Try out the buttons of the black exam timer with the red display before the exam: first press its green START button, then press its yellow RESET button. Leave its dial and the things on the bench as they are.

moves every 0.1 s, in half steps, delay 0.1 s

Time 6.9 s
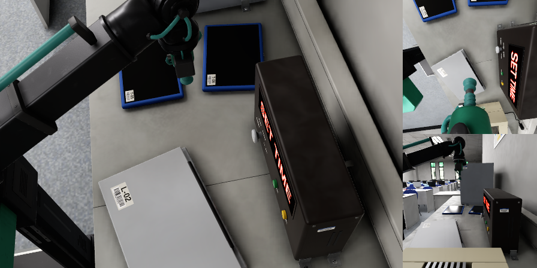C557 R479656381500600500599500517040e458616370

hold
R510504490501500498500
R525512475
R541522459501500494500
R553530447501500489500
R560536439502500485500
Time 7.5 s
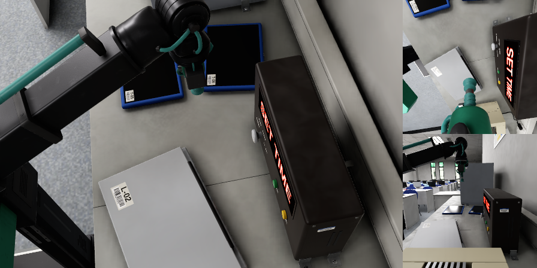C557 R487660373504600501599496516040e463620363

R563542432502500480500
R561548433503500474500
R557554436506500469500
R548558444505500466500
R542564450506500462500
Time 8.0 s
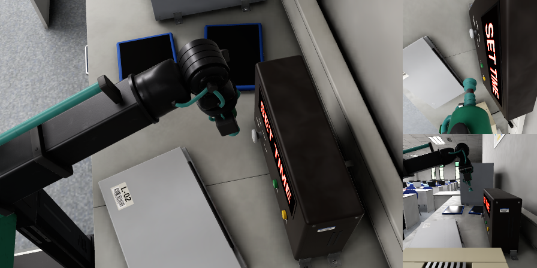C557 R502673357527596505595473516040e466633347

R531566462507500460500
R522564469507500460500
R517566475507500460500
R514566480506500457500
R510562487507500460500
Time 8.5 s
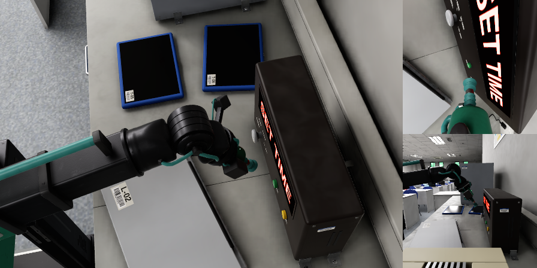C557 R508690349559580510579441513040e456654338

R507560492507500460500
R503556495508500458500
R502548497507502460500
R503540499507502460500
R503534502507500460500
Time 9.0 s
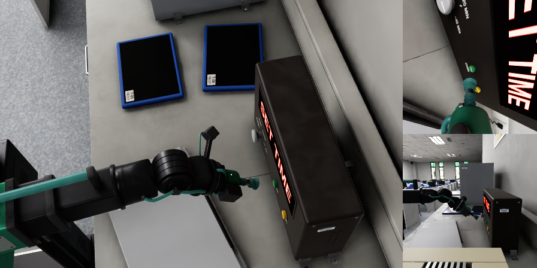C557 R510704348583554514554416508040e446676335

R502522501506500464500
R502512501505500471500
R502504501502500480500
hold
R500500500501500498500
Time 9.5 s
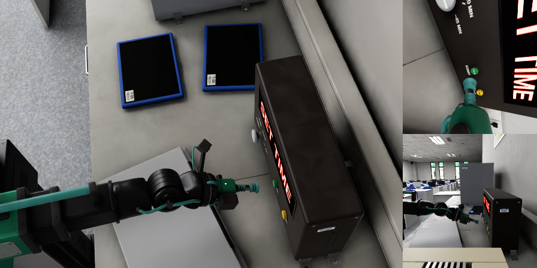C557 R510707348593534516534406505040e441687334

hold
hold
R509502500
R523508504
R536512506
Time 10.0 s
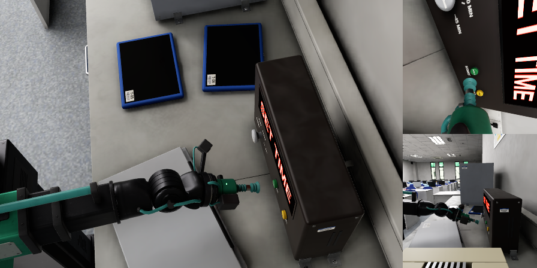C557 R512708349593534516534406505040e444688335

R539512508
R533510507
R527510506
R519508504
R515506502
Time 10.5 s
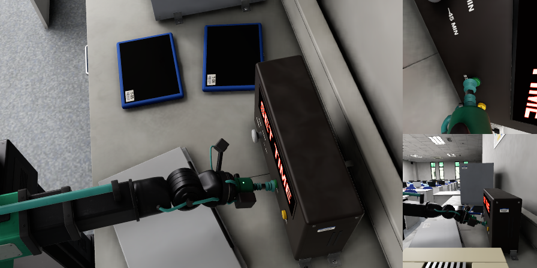C557 R520711350593534516534406505040e451690336

R511504501
hold
hold
R502498501
R491494500
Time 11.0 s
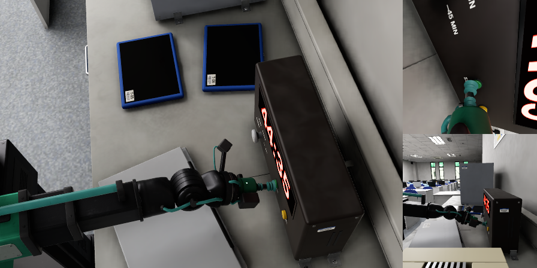C557 R521711350593534516534406505040e452691336

R480490495
R473490487
R474490476
R481490460
R492494445
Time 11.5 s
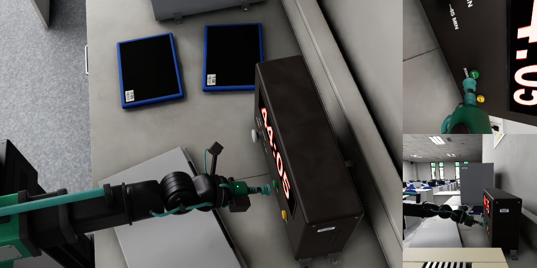C557 R515709345593534516534406505040e447689332

R506498437
R518502439
R527506456
R528510475
R526510491
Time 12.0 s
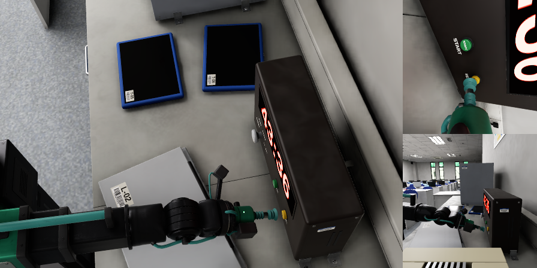C557 R520710333593534516534406505040e451689322

R524508498
R520506502
R515504502
hold
hold
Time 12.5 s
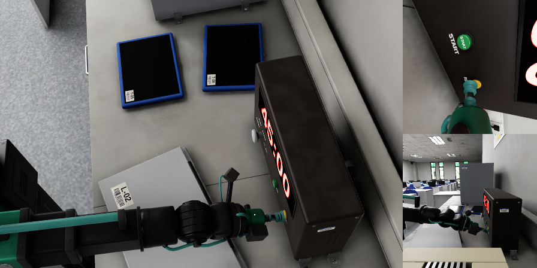C557 R524711333593534516534406505040e455691322

hold
R489494499
R469486494
R445472492
R426458488
R416444487
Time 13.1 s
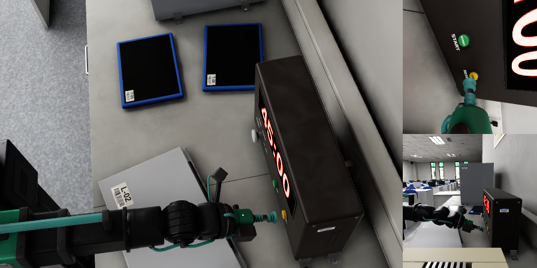C557 R514706331593534516534406505040e444686320

R417436485
R433442488
R456456493
R479476497
hold
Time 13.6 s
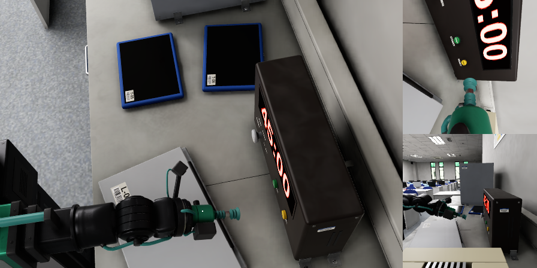C557 R499693329593534516534406505040e429675318

R500498500
hold
hold
hold
hold
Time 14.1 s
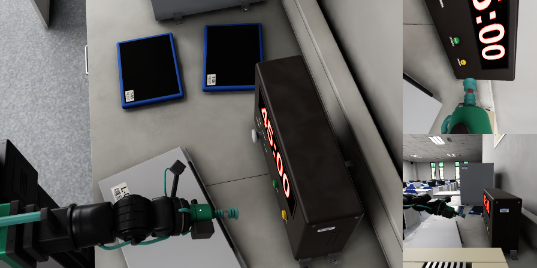C557 R499693329593534516534406505040e429675318

hold
hold
hold
hold
hold
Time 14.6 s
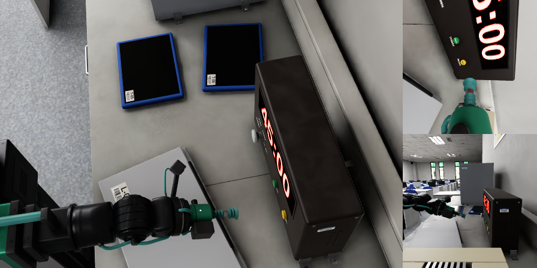C557 R499693329593534516534406505040e429675318

done
